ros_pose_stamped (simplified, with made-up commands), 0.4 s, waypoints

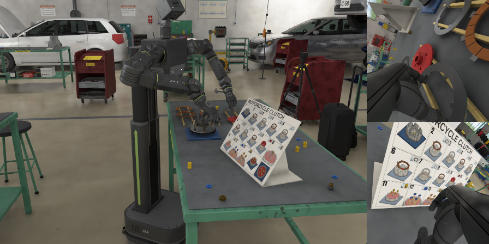R 454 -298 1008, 0 0 -100, 100 0 0, 20, tips 14 17 90, 14 62 92, 5 37 62, -8 34 56, -18 33 50. L 339 415 891, 24 13 -96, -49 87 0, 45, tips 14 -2 106, 13 -83 106, 5 -37 63, -8 -34 56, -18 -33 50. Base. Camera 975 -1692 1504, -41 86 -31, 90 43 0
right_pose: {position: {x: 0.4541, y: -0.2977, z: 1.0081}, orientation: {x: -0.707, y: -0.708, z: -0.001, w: 0.002}}
right_gripper: {position: 0.0202}
right_thumb: {thumb_x: 0.0136, thumb_y: 0.0166, thumb_z: 0.0905}
right_index: {index_x: 0.0136, index_y: 0.0619, index_z: 0.0917}
right_middle: {middle_x: 0.0049, middle_y: 0.0369, middle_z: 0.0619}
right_ring: {ring_x: -0.0085, ring_y: 0.0336, ring_z: 0.0556}
right_little: {little_x: -0.0180, little_y: 0.0328, little_z: 0.0498}
left_pose: {position: {x: 0.3388, y: 0.4149, z: 0.8908}, orientation: {x: -0.248, y: 0.959, z: 0.035, w: 0.135}}
left_gripper: {position: 0.0449}
left_thumb: {thumb_x: 0.0141, thumb_y: -0.0024, thumb_z: 0.1065}
left_index: {index_x: 0.0127, index_y: -0.0831, index_z: 0.1056}
left_middle: {middle_x: 0.0052, middle_y: -0.0367, middle_z: 0.0628}
left_ring: {ring_x: -0.0082, ring_y: -0.0337, ring_z: 0.0559}
left_little: {little_x: -0.0182, little_y: -0.0331, little_z: 0.0496}
base: {forward: 0.0000, left: 0.0000, turn_left: 0.000}

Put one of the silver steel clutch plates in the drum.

right_pose: {position: {x: 0.4541, y: -0.2976, z: 1.0081}, orientation: {x: -0.707, y: -0.708, z: -0.001, w: 0.003}}
right_gripper: {position: 0.0206}
right_thumb: {thumb_x: 0.0137, thumb_y: 0.0168, thumb_z: 0.0905}
right_index: {index_x: 0.0137, index_y: 0.0616, index_z: 0.0917}
right_middle: {middle_x: 0.0050, middle_y: 0.0364, middle_z: 0.0611}
right_ring: {ring_x: -0.0085, ring_y: 0.0337, ring_z: 0.0550}
right_little: {little_x: -0.0178, little_y: 0.0328, little_z: 0.0498}
left_pose: {position: {x: 0.3385, y: 0.4146, z: 0.8987}, orientation: {x: -0.248, y: 0.959, z: 0.034, w: 0.134}}
left_gripper: {position: 0.0806}
left_thumb: {thumb_x: 0.0131, thumb_y: 0.0352, thumb_z: 0.0884}
left_index: {index_x: 0.0133, index_y: -0.1146, index_z: 0.0865}
left_middle: {middle_x: 0.0052, middle_y: -0.0367, middle_z: 0.0629}
left_ring: {ring_x: -0.0082, ring_y: -0.0338, ring_z: 0.0560}
left_little: {little_x: -0.0180, little_y: -0.0331, little_z: 0.0494}
base: {forward: 0.0001, left: -0.0002, turn_left: 0.000}
